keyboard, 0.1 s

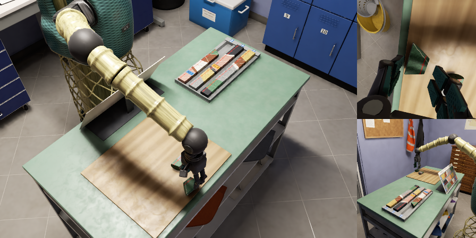R 52 1124 647, 0 100 0, -67 0 74, 59. Base. Camera 1210, 0 77 64, 100 0 0

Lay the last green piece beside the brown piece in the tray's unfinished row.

> f3
